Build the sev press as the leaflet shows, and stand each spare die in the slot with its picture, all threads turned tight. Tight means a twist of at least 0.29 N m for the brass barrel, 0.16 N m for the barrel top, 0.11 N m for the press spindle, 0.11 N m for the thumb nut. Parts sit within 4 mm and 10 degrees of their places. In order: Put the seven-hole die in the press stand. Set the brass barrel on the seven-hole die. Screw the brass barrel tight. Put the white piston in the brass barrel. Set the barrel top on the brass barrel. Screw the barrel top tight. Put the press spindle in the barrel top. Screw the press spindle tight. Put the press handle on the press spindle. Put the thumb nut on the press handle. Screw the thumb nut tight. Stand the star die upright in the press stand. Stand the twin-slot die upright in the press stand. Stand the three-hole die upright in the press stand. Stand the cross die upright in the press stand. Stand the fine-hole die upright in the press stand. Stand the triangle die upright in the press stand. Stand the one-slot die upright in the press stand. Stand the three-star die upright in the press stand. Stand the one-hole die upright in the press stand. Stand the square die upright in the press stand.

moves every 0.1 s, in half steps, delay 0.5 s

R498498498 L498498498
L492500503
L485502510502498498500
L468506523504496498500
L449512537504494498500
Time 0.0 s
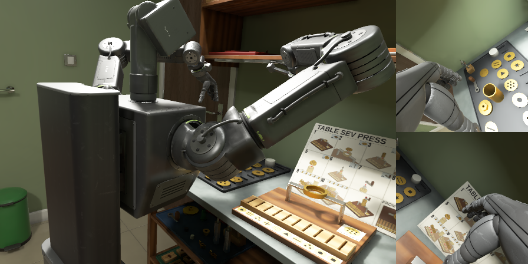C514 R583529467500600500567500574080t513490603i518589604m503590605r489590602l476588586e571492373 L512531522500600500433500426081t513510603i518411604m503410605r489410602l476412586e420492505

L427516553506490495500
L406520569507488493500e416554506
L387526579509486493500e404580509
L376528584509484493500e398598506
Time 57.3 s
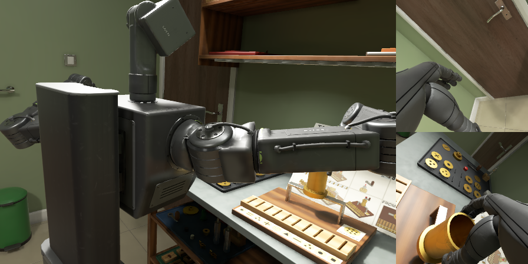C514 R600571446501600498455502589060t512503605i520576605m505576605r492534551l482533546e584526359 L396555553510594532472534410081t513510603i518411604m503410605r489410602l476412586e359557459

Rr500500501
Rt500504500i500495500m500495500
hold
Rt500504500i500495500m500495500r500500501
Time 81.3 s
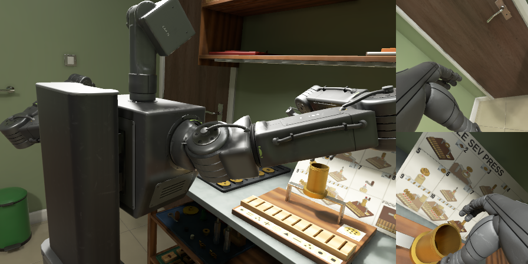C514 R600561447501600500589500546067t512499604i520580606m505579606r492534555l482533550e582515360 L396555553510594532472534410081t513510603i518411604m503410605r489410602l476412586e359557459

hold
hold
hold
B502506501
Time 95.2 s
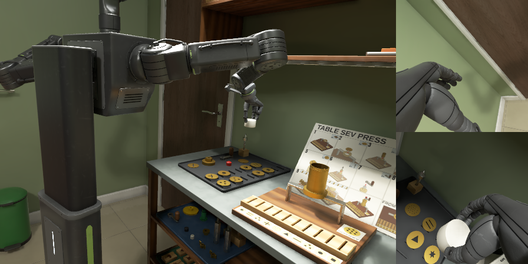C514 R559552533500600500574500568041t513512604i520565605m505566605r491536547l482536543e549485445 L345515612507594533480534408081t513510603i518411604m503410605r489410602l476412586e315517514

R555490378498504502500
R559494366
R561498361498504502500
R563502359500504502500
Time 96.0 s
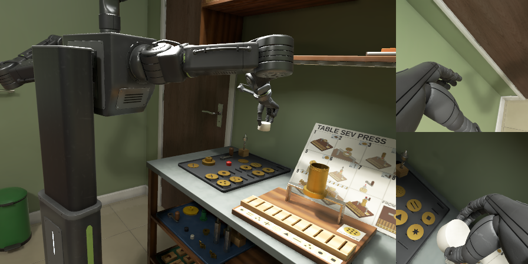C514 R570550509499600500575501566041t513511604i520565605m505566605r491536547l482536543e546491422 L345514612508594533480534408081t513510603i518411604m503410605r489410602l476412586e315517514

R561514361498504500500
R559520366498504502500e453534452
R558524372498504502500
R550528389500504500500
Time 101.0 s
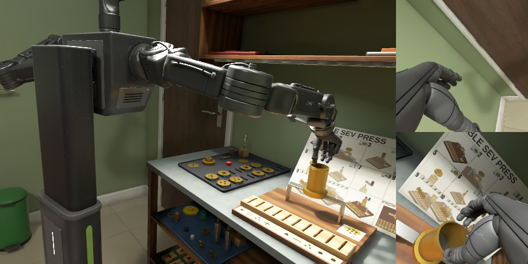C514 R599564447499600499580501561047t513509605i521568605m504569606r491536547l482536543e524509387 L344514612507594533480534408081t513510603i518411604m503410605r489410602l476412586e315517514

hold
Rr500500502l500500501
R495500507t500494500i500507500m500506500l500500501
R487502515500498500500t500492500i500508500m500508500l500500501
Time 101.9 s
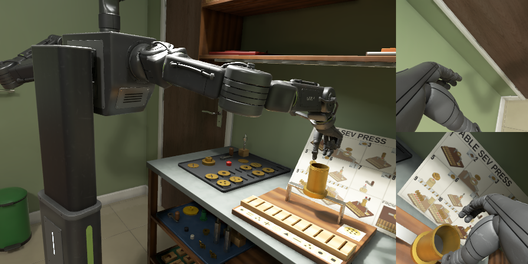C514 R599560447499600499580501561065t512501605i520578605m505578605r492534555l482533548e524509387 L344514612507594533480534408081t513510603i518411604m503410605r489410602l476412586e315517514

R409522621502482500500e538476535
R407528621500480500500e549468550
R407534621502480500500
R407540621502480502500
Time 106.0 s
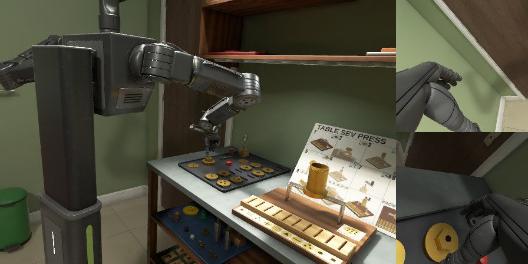C514 R519599556500600500530500595074t512496605i520583605m505583605r492534556l482533550e541517475 L344515612508594533480534408081t513510603i518411604m503410605r489410602l476412586e315517515

R500516496
R500506498
hold
hold
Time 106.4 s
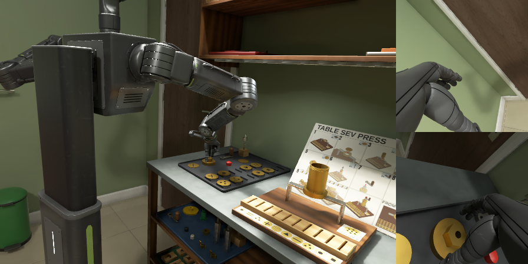C514 R518606556500600500530500595074t512496605i520583605m505583605r492534556l482533550e539521476 L344515612508594533480534408081t513510603i518411604m503410605r489410602l476412586e315517514

hold
hold
Rt500502500i500498500m500497500
Rt500504500i500495500m500495500
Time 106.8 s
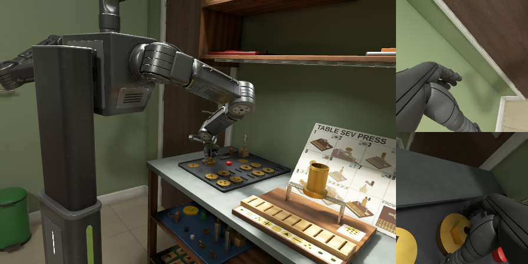C514 R518610556500600500530500595074t512496605i520583605m505583605r492534556l482533550e537523477 L344515612508594533480534408081t513510603i518411604m503410605r489410602l476412586e315517514

Rm500495500
Rt500503500i500496500m500495500
Rt500503500i500496500m500495500
Rt500503500i500496500m500495500
Rt500503500i500496500m500499500
Rt500498500i500496500
Rt500504500i500499500m500498500
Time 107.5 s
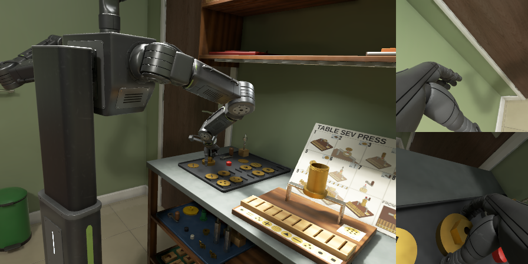C514 R518610556500600500530500595066t513499605i520578605m505578605r492534556l482533550e537523477 L344515612508594533480534408081t513510603i518411604m503410605r489410602l476412586e315517514

Rt500514500i500495500m500493499r500500498l500500499
Rt501525499i499490500m500489499l500500498
Rt501525498i499488499m500488498r500500497
Rt501525498i499487499m500486498l500500498
Rr500500498l500500498
Rr500500498
R500494498r500500498l501501498
R500488498
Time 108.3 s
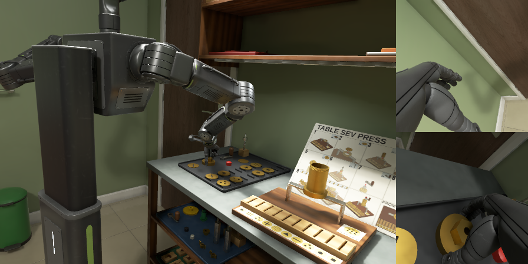C514 R518610556500600500530500595058t513503605i520574605m505574605r492534554l482533548e537523477 L344515612508594533480534408081t513510603i518411604m503410605r489410602l476412586e315517514

R500478498r500500498l500500498
R500468496
R500468496
R500470496r500501498l500501499
R502480498
hold
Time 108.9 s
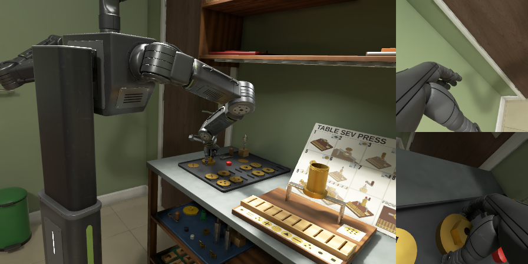C514 R518610556500600500530500595058t513503605i520573605m505573605r492533551l483534545e538523477 L344515612508594533480534408081t513510603i518411604m503410605r489410602l476412586e315517514

hold
hold
R507490487r500501499
R516484474500498500500
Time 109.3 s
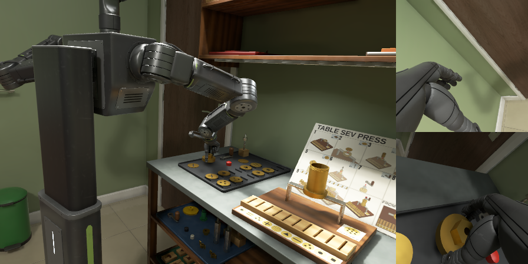C514 R518605556500600500530500595058t513503605i520573605m505573605r492534549l482534544e539521476 L344515612508594533480534408081t513510603i518411604m503410605r489410602l476412586e315517514

R534470453
R550458431500496500500e538454432
R566444409500494500500e543440407
R576434394500492500500e541430387
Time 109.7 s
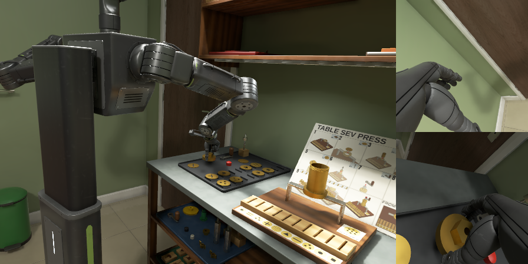C514 R518604556500600500530500595058t513503605i520573605m505573605r492534548l482535543e539520476 L344515612508594533480534408081t513510603i518411604m503410605r489410602l476412586e315517514

R583430383498492500500e534428372
R587430379498492500500e522436357
R587434377498492500500e508452353
R589436377500492500500e493470344
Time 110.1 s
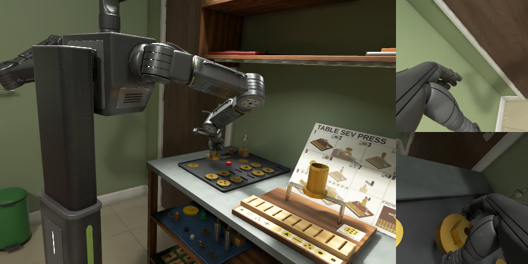C514 R524599548501600500529500596058t513503605i520573605m505573605r492535547l482535543e543516469 L344515612508594533480534408081t513510603i518411604m503410605r489410602l476412586e315517514

R589436377500490500500e479480343
R591436377500490500500e467488350
R590436375500490500500
R591438377500492500500
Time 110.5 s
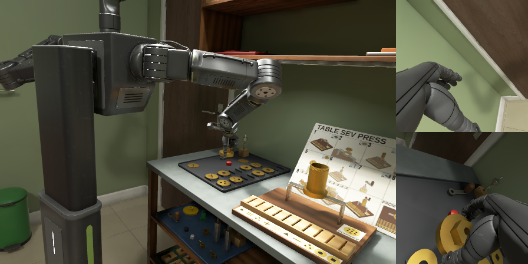C514 R538588529501600500524500597058t513503605i520573605m505573605r492535547l482535543e549505449 L344515612508594533480534408081t513510603i518411604m503410605r489410602l476412586e315517514

R589438377500492500500
R589438377500492500500
R588438375500490500500
R590442375500490500500
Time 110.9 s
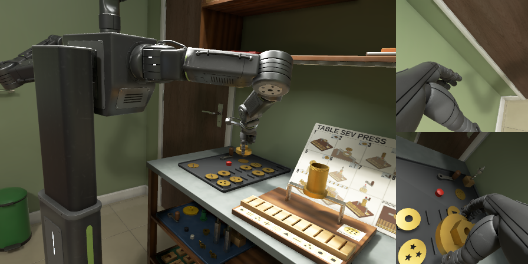C514 R553578509501600500519500598058t513503605i520573605m505573605r492535547l482535543e547501423 L345514612508594533480534408081t513510603i518411604m503410605r489410602l476412586e315517515

R592450375500490500500
R592462375500492500500
R594480372500492500500
R592494375500492498500
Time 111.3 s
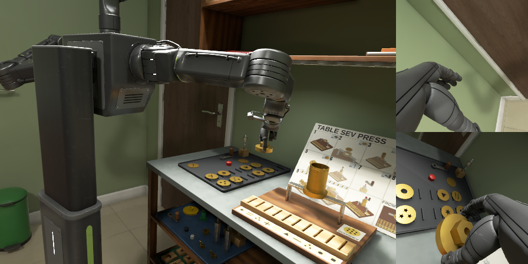C514 R568568489501600500515500599058t513503605i520573605m505573605r492535547l482535543e539501403 L345514612508594533480534408081t513510603i518411604m503410605r489410602l476412586e315517515

R584504387500492498500
R569510405498494498500
R548512433498496498500
R530510457
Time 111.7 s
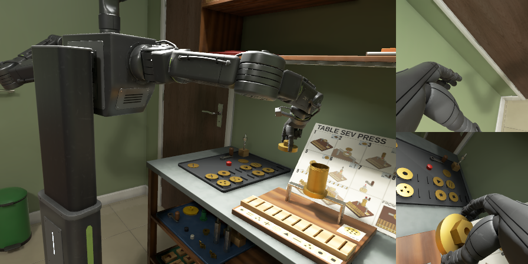C514 R583561468501600500510500600058t513503605i520573605m505573605r492535547l482535543e532502394 L345514612508594533480534408081t513510603i518411604m503410605r489410602l476412586e315517515

R514506479
hold
hold
R500498498
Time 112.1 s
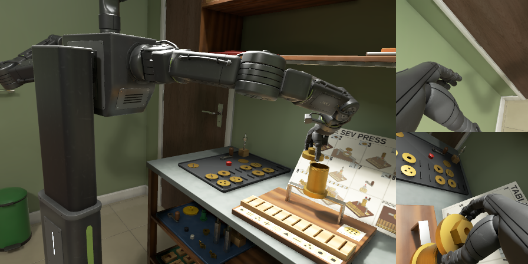C514 R596562450501600500506500600058t513503605i520573605m505573605r492535547l482535543e533502395 L345514612508594533480534408081t513510603i518411604m503410605r489410602l476412586e315517515

hold
hold
R500500500
R500504502
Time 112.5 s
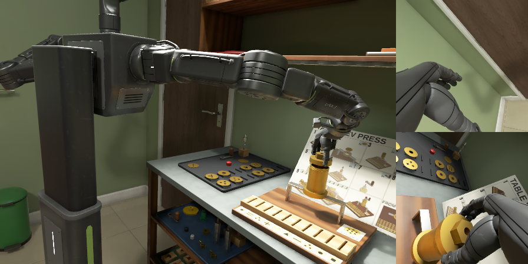C514 R599563447502600499505500600058t513503605i520573605m505573605r492535547l482535543e534502396 L345514612507594533480534408081t513510603i518411604m503410605r489410602l476412586e315517515

R500508502500498500500
R498510502
R498510500
R498510500
R498508500
R498506500
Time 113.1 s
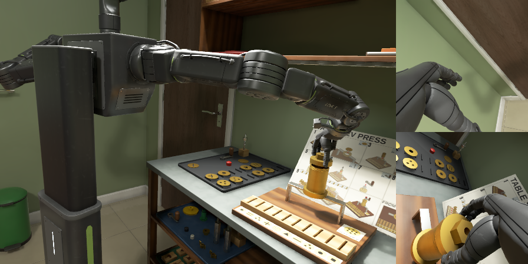C514 R600564447502600499505501600058t513503605i520573605m505573605r492535547l482535543e534502397 L345514612507594533480534408081t513510603i518411604m503410605r489410602l476412586e315517515

hold
hold
hold
R500502498498548500500
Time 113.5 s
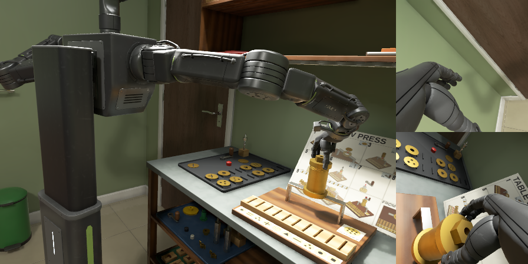C514 R600566447502600499504501600058t513503605i520573605m505573605r492535547l482535543e535502398 L345514612507594533480534408081t513510603i518411604m503410605r489410602l476412586e315517515

R502502498498596500500e452512444
R502502498500626500500
R502500498502630498500
R502500498504626498500
R502500498502622498500
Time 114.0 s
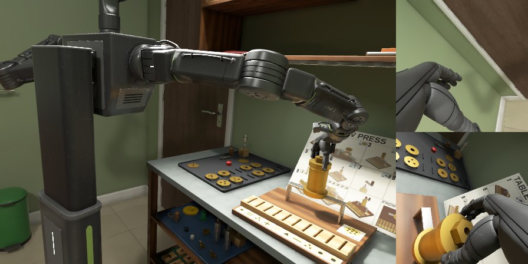C514 R599567447502600499504500600058t513503605i520573605m505573605r492535547l482535543e535502398 L344514612508594533480534408081t513510603i518411604m503410605r489410602l476412586e315517515

R502500498502624498500
R502500498500632498500
R502500498500634496500
R502498498500602496500
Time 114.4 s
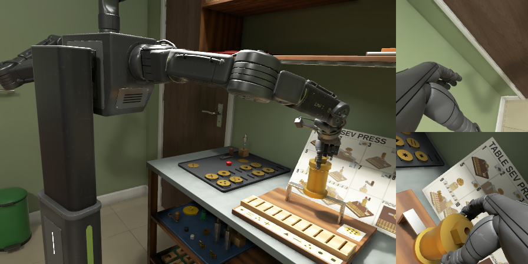C514 R600567447500600497559502581057t513503605i520573605m505574605r492535547l482535543e528502390 L344515612508594533480534408081t513510603i518411604m503410605r489410602l476412586e315517515

R502498498500558496500
hold
hold
hold
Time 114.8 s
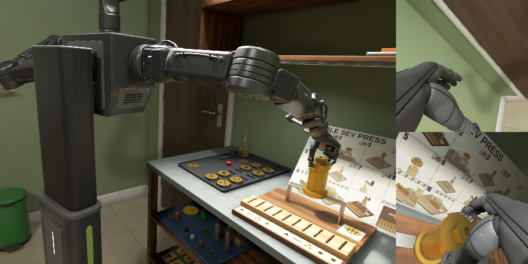C514 R600567447498600498597502523057t513503605i520573605m505574605r492535547l482535543e528501390 L344514612507594533480534408081t513510603i518411604m503410605r489410602l476412586e315517515

hold
R500500498t501513500i499494500m500494499
R500500498500494500500t500501500i500501500m500500501
R498500498500460500500t500499500m500501500e480506480
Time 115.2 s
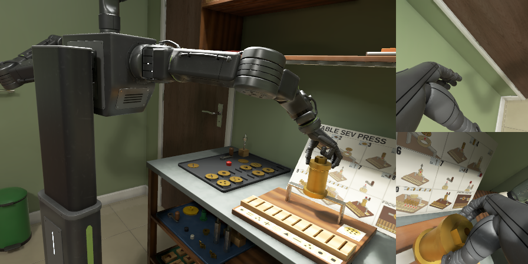C514 R600567447499600499598500479057t513503605i520573605m505573605r492535547l482535543e532501394 L345514612508594533480534408081t513510603i518411604m503410605r489410602l476412586e315517515

R498500500500420500500t500499500i500502500m500502500
R496500498502390500500t499499500i500502500m500502499
R496500498502378500500t499498500i500503500m500503500e467506467
R498498496504376500500t499497500i500503500m500503500
R500496498504380500500t500499500i500503500m500503500
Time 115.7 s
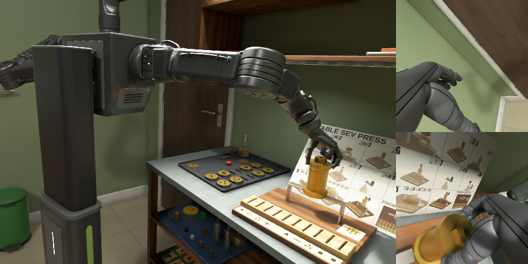C514 R600567447499600499598500480060t513501605i520573605m505574605r492535547l482535543e532501395 L344514612508594533480534408081t513510603i518411604m503410605r489410602l476412586e315517515

R502496498504380498500t500501500m500501500
R500496500504378498500
R500494502506374499500i500501500m500501500r500500501l500500501
R500494504506374499500i500502500m500501500
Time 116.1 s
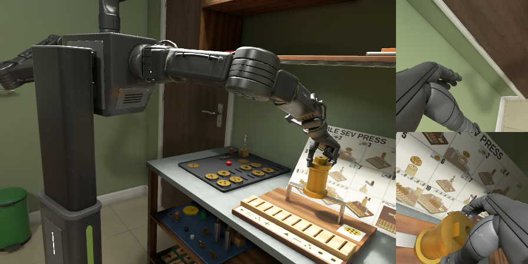C514 R599567447498600498592502539066t512499605i520577605m505577605r492535547l482535543e527501389 L344514612508594533480534408081t513510603i518411604m503410605r489410602l476412586e315517515

R500492504506402499500m500501500r500500501
R501492506i500501500r500500502l500500501
Rt500499500r500498503l501498502
Rr500499505l500499502
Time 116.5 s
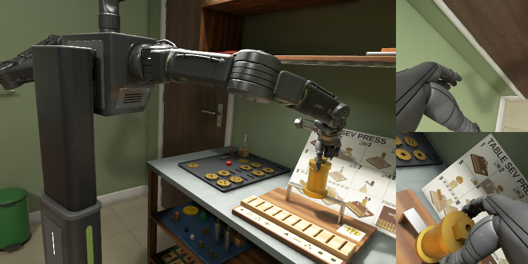C514 R599567446499600498546503589068t512499605i520579605m505579605r492535547l482535543e528502390 L344514612508594533480534408081t513510603i518411604m503410605r489410602l476412586e315517515

R498498498500498500500i500499500l501498503
hold
Rr500500502l501499502
hold
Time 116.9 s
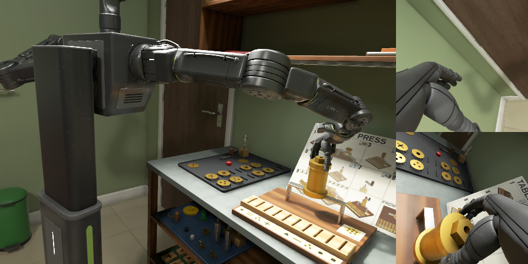C514 R600567447500600500497500600069t512499605i520581605m505580605r492535549l482535544e536501400 L345514612507594533479534408081t513510603i518411604m503410605r489410602l476412586e315517515

Rr500500502l500500501
Rl500500501
R496500500
hold
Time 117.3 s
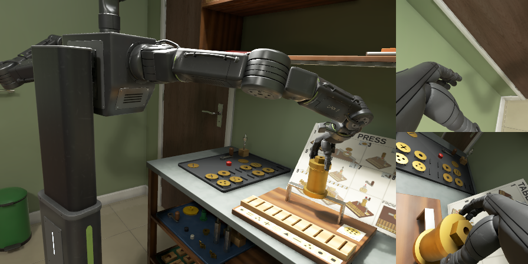C514 R599566447500600500496500600070t512498605i520580605m505580605r492534553l483532548e537501401 L344514612508594533480534408081t513510603i518411604m503410605r489410602l476412586e315517515

R496500500l500501501
hold
hold
Rt500501500i500497500m500498500
Rt500505500i500494500m500495500
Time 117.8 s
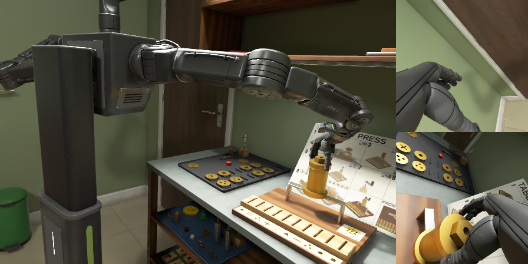C514 R599567447500600500495500600070t512498605i520580605m505580605r492534555l483532549e537501401 L345514612507594533480534408081t513510603i518411604m503410605r489410602l476412586e315517515

Ri500494500m500495500
Rt500502500i500494500m500495500
Rt500499500i500494500m500495500
Ri500499500m500498500
Rt500507500i499498500r500500499
Rt501515500i499496500m500497499r500500498l500500498
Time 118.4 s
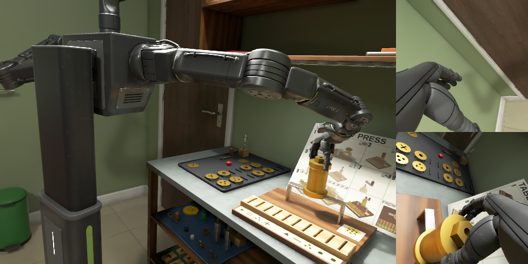C514 R599567447500600500496500600064t512500605i520576605m505577605r492534556l482533550e537501401 L345514612507594533480534408081t513510603i518411604m503410605r489410602l476412586e315517515

R498498498500504500500t501519500i499493500m500494499r500500497
R500500500500534500500i499492500
R500500500500572500500t501517500i499490500m500491500r500500498l501500498
R500500500498606498500r500500498
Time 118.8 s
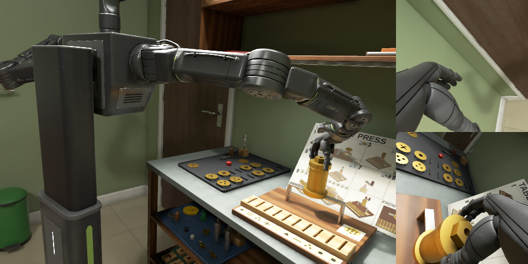C514 R599567447500600500496500600062t512499604i520573605m505574605r492534556l482533550e537501401 L345514612507594533480534408081t513510603i518411604m503410605r489410602l476412586e315517515

R500500498500620498500r500500498l500500498e446506437
R500500498500624498500
R500500498502620498500m500491499r499500498l500500498
R500500500502620498500
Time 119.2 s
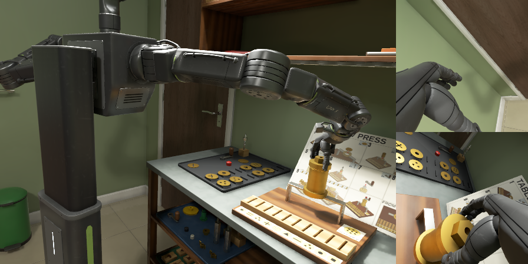C514 R599567447499600500505500600059t513502604i520573605m505574605r492534553l482533548e536501399 L345514612507594533480534408081t513510603i518411604m503410605r489410602l476412586e315517515

R500500500502622498500r500500498l500501498
R502500498502626498500
R502498496500628496500
R502498496498604496500r500501499l500501499
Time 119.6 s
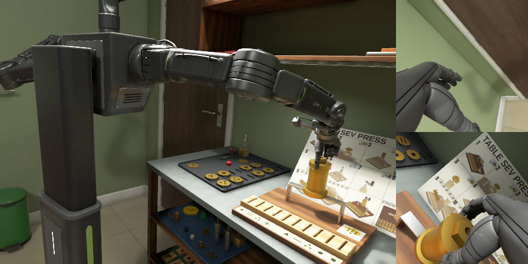C514 R599567447499600499566502575058t512503605i520574605m505575605r492534551l482533546e528502390 L344515612507594533480534408081t513510603i518411604m503410605r489410602l476412586e315517515

R500498496498564496500
hold
hold
Rr499501499
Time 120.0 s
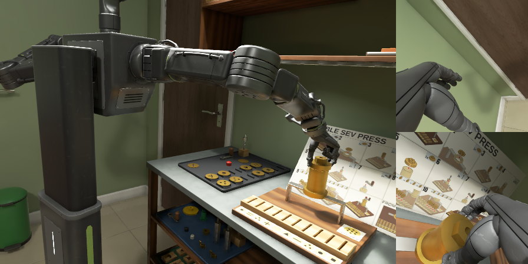C514 R600567447499600501599501515058t512503605i520574605m505575605r492534549l482534544e527501389 L345514612507594533480534408081t513510603i518411604m503410605r489410602l476412586e315517515

hold
Rt499511500i499493500m500494499r500501500
Rt500503500i500498500m500498500r501500500
R498498498500492500500t500499500i500501500m500501500r501499501
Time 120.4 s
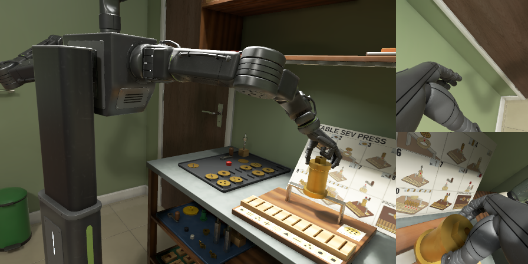C514 R600567447501600500598499479058t513503605i520573605m506574605r492535548l482535543e532501394 L345514612507594533479534408081t513510603i518411604m503410605r489410602l476412586e315517515

R498498498500456502500t500499500i500501500m500501500e478506478
R498500498500416502500t500499500i500502500m500502500
R498500498500388500500t500498500i500502500m500502500
R496500498500378500500t500497500i500503500m500504500
R498496500502378498500t500499500m500503500e485500485
R500496500502380498500i500501500
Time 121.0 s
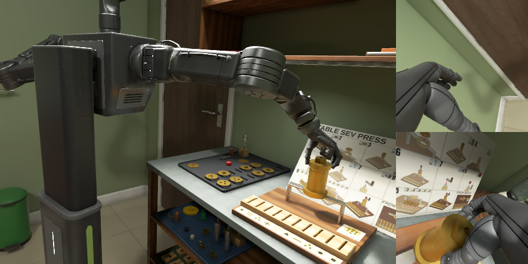C514 R600567447501600500598500479061t514501605i521574605m506575605r492535547l482535543e532501394 L345514612507594533480534408081t513510603i518411604m503410605r489410602l476412586e315517515

R502496500504380498500
R502498500504376500500
R502496502506372497500i500502500m500501500r500500502l500499502
R500494504506376497500
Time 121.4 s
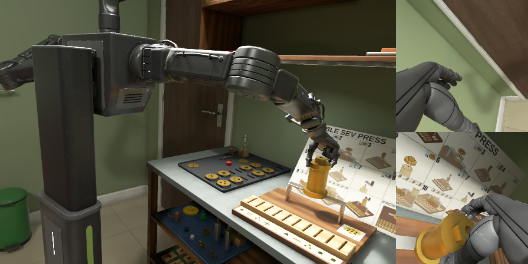C514 R599567447498600499595502532067t514499605i521578605m505579605r492534548l482535543e527501389 L344514612508594533480534408081t513510603i518411604m503410605r489410602l476412586e315517515

R500492504506408497500t499499500r499500502l500500502
R500492504504448498500r499500503l500500502
Ri499500500r500499504l500500502
hold
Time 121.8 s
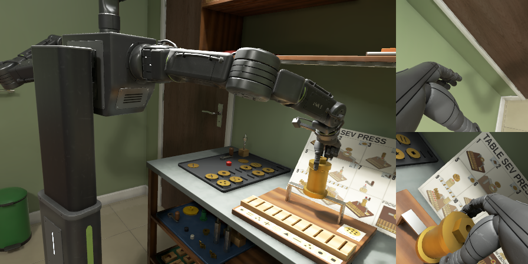C514 R599568446499600498552503585068t514499605i521579605m506580605r492534548l482535543e529502390 L344514612508594533480534408081t513510603i518411604m503410605r489410602l476412586e315517515

Rr500500502l501498503
Rr500500502l501499503
Rt500505500i500494500m500495500
Rl500500501
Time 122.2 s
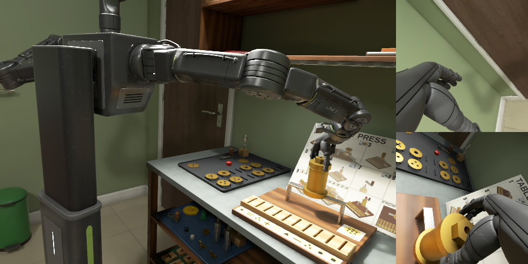C514 R600567447500600500498500600070t513498605i521581605m506581605r492534551l482534546e536501400 L345514612507594533479534408081t513510603i518411604m503410605r489410602l476412586e315517515

Rt500505500i500495500m500495500
Rt500499500i500494500m500495500
Rt500499500m500495500
Rt500504500i500499500m500499500
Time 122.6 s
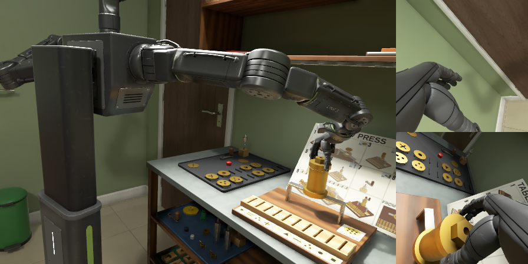C514 R599567447500600501496499600070t513498605i520581605m506581605r492534554l482533549e537501400 L344514612508594533480534408081t513510603i518411604m503410605r489410602l476412586e315517515

Rt500511500i500497500m500498499r500501499l500500499
Rt500517500i500495500m500495499r500500497l500500498
R498500498500518500500t500518500i499493500m500493499l501500498
R498502500498556500500i499491500m500492499l501500498
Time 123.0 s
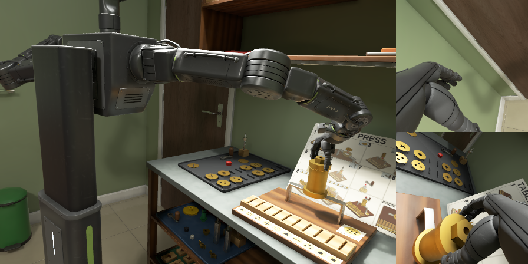C514 R599567447500600500496500600061t513501604i520574605m505575606r492533555l482533550e537501400 L345514612507594533480534408081t513510603i518411604m503410605r489410602l476412586e315517515

R498502500498594500500t501517499m500491499r500500498l501500498
R500502498500616500500r500500498l500500498e441510433
R500502498502624500500r500500498l500500498
R500502500502622498500t503516499i499490500r500500498l500500498
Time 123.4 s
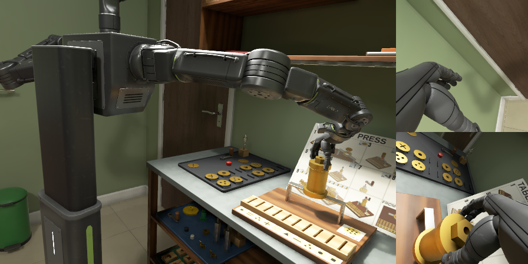C514 R599567447500600500496500600059t513503604i520574605m505575605r492534553l482533548e537501400 L345514612507594533480534408081t513510603i518411604m503410605r489410602l476412586e315517515

R500502500502620498500
R500500500502620498500r499501498l500501498
R500500500502624498500
R502500500500628496500
